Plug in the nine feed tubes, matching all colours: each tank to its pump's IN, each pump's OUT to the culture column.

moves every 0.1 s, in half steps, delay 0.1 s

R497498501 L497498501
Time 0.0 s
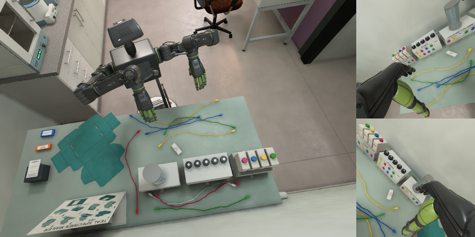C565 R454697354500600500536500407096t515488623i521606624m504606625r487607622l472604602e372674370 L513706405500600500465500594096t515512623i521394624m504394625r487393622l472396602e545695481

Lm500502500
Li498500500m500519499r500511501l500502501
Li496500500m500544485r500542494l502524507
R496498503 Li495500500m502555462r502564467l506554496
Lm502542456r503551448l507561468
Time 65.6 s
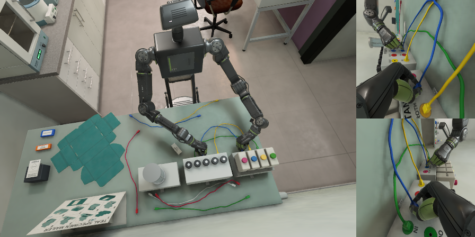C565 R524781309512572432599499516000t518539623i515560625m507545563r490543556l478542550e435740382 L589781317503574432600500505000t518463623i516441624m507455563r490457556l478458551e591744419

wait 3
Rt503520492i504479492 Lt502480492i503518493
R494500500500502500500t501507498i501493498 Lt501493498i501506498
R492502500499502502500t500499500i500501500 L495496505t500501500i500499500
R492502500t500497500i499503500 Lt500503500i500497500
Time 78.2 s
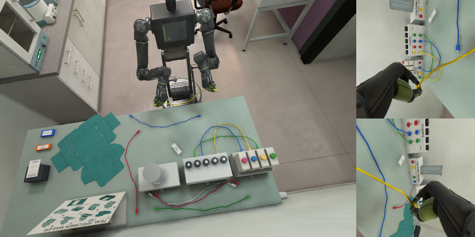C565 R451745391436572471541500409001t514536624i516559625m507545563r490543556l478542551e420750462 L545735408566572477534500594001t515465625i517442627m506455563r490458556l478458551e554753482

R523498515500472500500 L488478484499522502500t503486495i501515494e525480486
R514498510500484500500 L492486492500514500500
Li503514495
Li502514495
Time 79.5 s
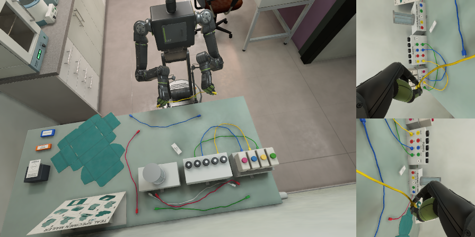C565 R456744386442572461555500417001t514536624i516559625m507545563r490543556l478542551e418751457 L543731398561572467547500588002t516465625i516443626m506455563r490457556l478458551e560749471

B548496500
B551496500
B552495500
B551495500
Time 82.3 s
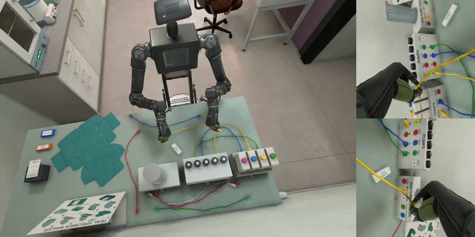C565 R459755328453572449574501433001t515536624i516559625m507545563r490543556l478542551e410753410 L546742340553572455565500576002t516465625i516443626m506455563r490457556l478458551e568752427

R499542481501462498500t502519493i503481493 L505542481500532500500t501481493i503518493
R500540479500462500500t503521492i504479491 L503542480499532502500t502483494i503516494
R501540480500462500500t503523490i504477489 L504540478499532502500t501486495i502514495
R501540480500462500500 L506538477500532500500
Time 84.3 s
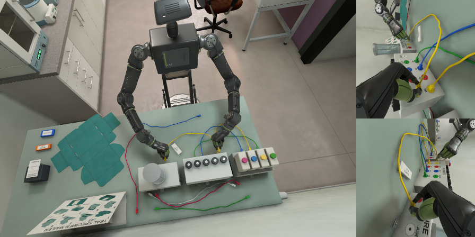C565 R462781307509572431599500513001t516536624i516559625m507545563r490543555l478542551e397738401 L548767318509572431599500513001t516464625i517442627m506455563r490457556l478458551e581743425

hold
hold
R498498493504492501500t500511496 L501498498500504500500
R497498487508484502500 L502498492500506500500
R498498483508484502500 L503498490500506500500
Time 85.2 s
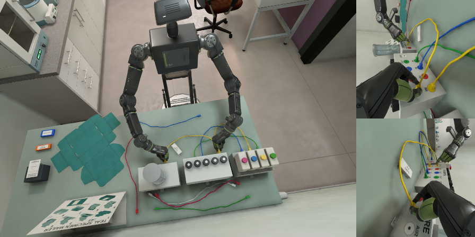C565 R462782303516576436597499524001t516536624i516559625m507545563r490543555l478542551e403736395 L548768316506572431600500509001t516464625i517442627m506455563r490457556l478458551e580742422

R500496492 L505496491t502485495i501517494
R501496490 L505498489t502482493i502519492
R501498490t500512496i502488496 L504498487t501480492i503522491
R500498492t499515495i502485495 L506498487t501478491i504524490
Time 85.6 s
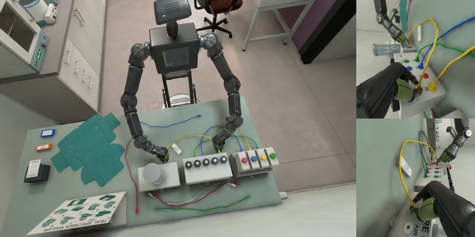C565 R462781302516576437597499524001t516536624i516559625m507545563r490543555l478542551e406735393 L548767315506572431600500509000t518464624i516442626m506455563r490457556l478458551e579741420

Rt499517494i503483493 Lt500476490i503527488
Rt500519493i504480492 Lt499474489i500531485
Rt500521491i504477490 L502498492498500499500i502531485
Rt500524490i504475489 Li504530486
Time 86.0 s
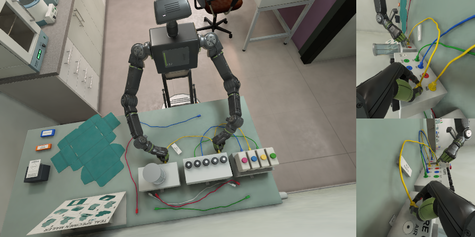C565 R462781302516576437597499524000t517537624i517559625m507545563r490543555l478542551e406734393 L548767314506572431600500509000t519463624i517442627m506455563r490457556l478458551e578740420

L506498493
hold
Rt502524490
Rt502525489i505475488 Lt499474488i506531485
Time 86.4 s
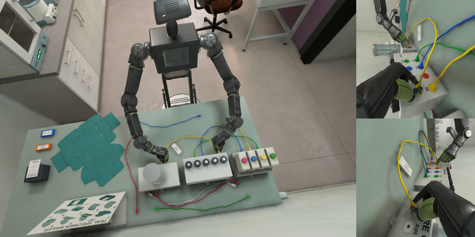C565 R462781302516576437597499524000t515537624i516558625m507545562r490543555l478542551e406735393 L548768314506572431600500508000t519463624i516442626m506455563r490457556l478458551e578740419

R501498490t502526488i505474487 L510496492t499473487i506532484
R499498487 L513496489
R501496482t502526488 L516496486
R502498478 L517496484
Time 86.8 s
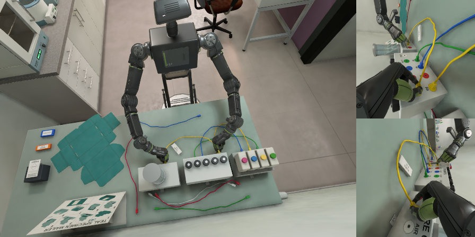C565 R462782301516576437597499525000t515537624i516558625m507545563r490543555l478542551e407734392 L548767314506572431600500508000t519462624i516441627m506455563r490457556l478458551e578740419

R503498474 L516498480
R502498471t502526488 L517500478
L518500478
R497498472 L520502479
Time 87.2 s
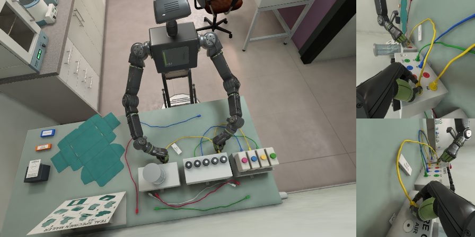C565 R462782300517576438597499525000t517538623i517559625m507545563r490543555l478542551e409733391 L548767314505572431600500508000t520461623i516440627m506455563r490457556l478458551e578739418

hold
hold
L518502480
hold
hold
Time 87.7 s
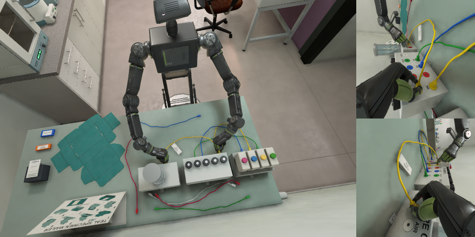C565 R461782300517577438597499526000t518539623i517560625m507545563r490543555l478542551e410733390 L549767313505573431600501507000t520461623i516440627m506455563r490457556l478458551e578739417

R501498473 L520502479
R503498474 L521504477
R504498476 L521506477
R503498480 L520502481
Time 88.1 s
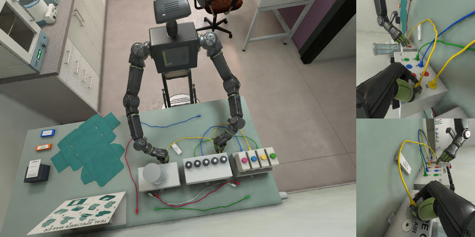C565 R462781299517576438597499525000t519539623i517560625m507545563r490543555l478542551e411733390 L550767312504573431600501507000t518461623i517440627m506455563r490457556l478458551e577739417

R505498481 L520502479
R506498479 L523504477
R508496479
R510496480 L523506477
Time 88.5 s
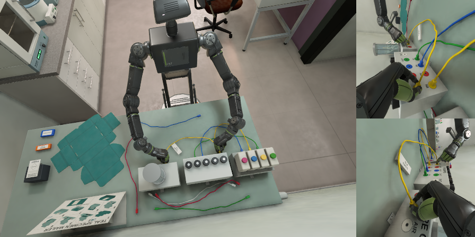C565 R462781299517576438597499525000t519539623i517560625m507545563r490543555l478542551e411733390 L550767312504573431600501507000t519460623i517439627m506455563r490457556l478458551e577739417

L523506477
hold
hold
R507496491 L513504489
R506496502 L506504502
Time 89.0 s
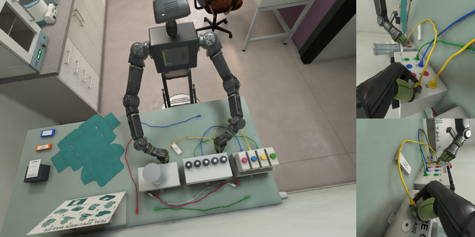C565 R462781299516576437597500525000t519539623i517560625m507545563r490543555l478542551e411732390 L550767312504573431600501507000t519460623i516439627m506455563r490457556l478458551e577738417

R505496505 L503504505
R504496507 L503502505
L503502505t502474488i506535483
hold
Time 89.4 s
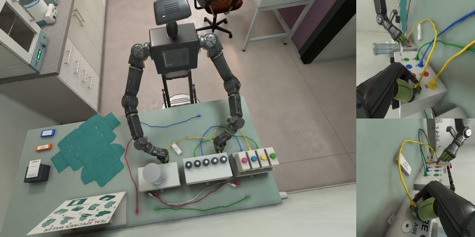C565 R462781300516576437597500524000t517538623i517559625m507545563r490543555l478542551e407734392 L550768313505572431600500508000t517461623i516440627m506455563r490457556l478458551e579740419

Rt502526488i504474488
hold
L501498502500500500500
hold
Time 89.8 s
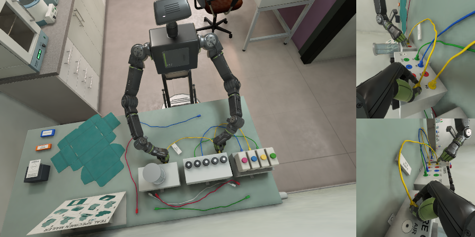C565 R462781300516576437597500524000t517538623i517559625m507545563r490543555l478542551e407734392 L549768313506572431600500509000t517462623i516440627m506455563r490457556l478458551e579740420

Lt503472487i506533484
hold
Rt502523490i503477490 Lt503476489i505528487
Rt501510497i501490497 L503500505t501490496i502512496
R504496507t500499500i499501500 L505502505t500501500i500499500
Rt499497500i499503500 Lt500503500i500498500
Rt500496500i500505500 Lt500505500i500496499
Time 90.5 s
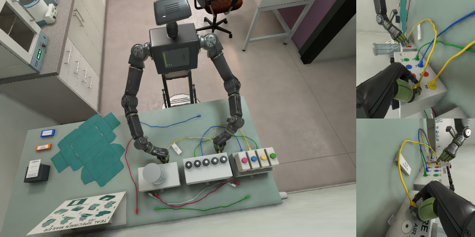C565 R462781300516576436597499524003t517535624i517560625m507545563r490543555l478542551e407734393 L549768313506572430600500508001t516463624i515438627m506455563r490457556l478458551e579741420

R501496504t499493500i499507500m500499504r500498504l500499503 Lt500511500i500492498m500501504r500502503l500501503
Rt499492500i499504500m500498507r500499503 Lt499508501r500503504
Rt498494500m499499508r500498507l501498506 Li499496499m500501508r500502507l501502506
Rt499498500i499500500m499500507r500499504l500499503 Li499501500m500501507l501501503
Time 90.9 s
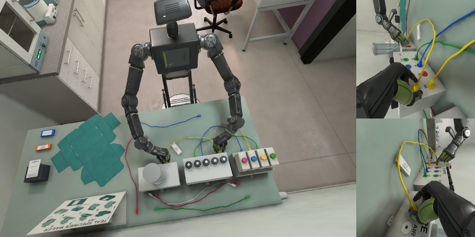C565 R463781300516576437597499524012t516529624i516566625m507544566r490542558l478541553e407735393 L550768314506572431600500509013t516471624i515431625m506456566r490459558l478459553e579741420

Rl500500503 Li500503500m500500503r500501503l500500503
R499496504r500500502l500500502 L499496504m500500502r500500502l500500502
R498490516500504500500m500500502r500500502 L497490510500496500500m500500502r500500502
R494480529500508500500r500500502 L497486518500492500500m500500502r500500502
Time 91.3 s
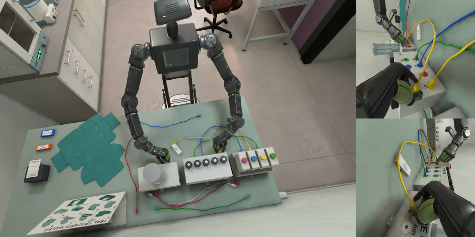C565 R463781301516576436597499524014t515527624i515567625m506544573r490541563l478540557e406735393 L550768314506572431600500509013t515473625i515432625m506457571r490460564l478460558e579741420

R490476537499518502500r500500502l501500501 L494484523500486500500m500500502r500500502l501500501
R489476539499528502500r500500502 L493484525500478500500t500501500m500499502
R489480539500534500500 L492482523500474500500
R487480538500536500500l500499501 L492482523500472500500l500501501
